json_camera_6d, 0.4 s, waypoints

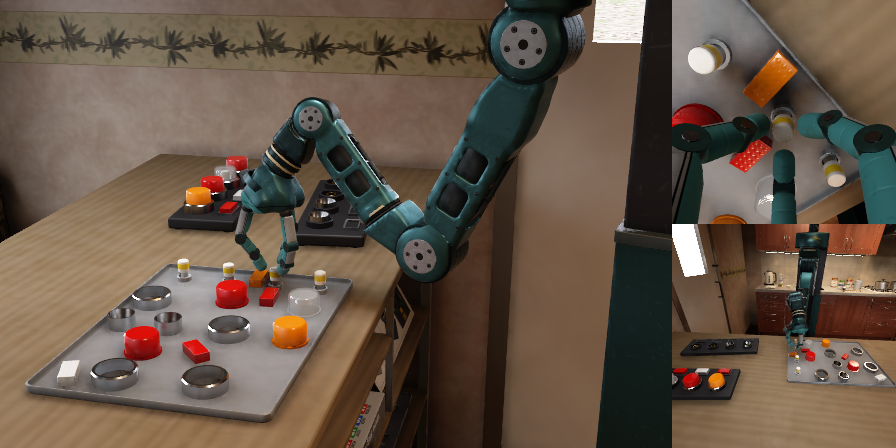R -98 61 1463, 1 95 31, 100 -3 4, 26, tips 0 -21 153, 18 11 152, -19 11 152. Base. Camera 1405, -1 -95 -31
{"arm": {"position": [-0.098, 0.061, 1.463], "rotation": [-0.046, -0.313, 0.949, 0.999, -0.025, 0.040], "gripper": 0.026, "thumb": [0.000, -0.021, 0.153], "index": [0.018, 0.011, 0.152], "middle": [-0.019, 0.011, 0.152]}, "base": [0.000, 0.000, 0.000]}

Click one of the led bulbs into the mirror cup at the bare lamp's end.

{"arm": {"position": [-0.098, 0.070, 1.466], "rotation": [-0.046, -0.314, 0.948, 0.999, -0.024, 0.041], "gripper": 0.027, "thumb": [0.000, -0.022, 0.153], "index": [0.018, 0.011, 0.152], "middle": [-0.019, 0.011, 0.152]}, "base": [0.000, 0.000, 0.000]}
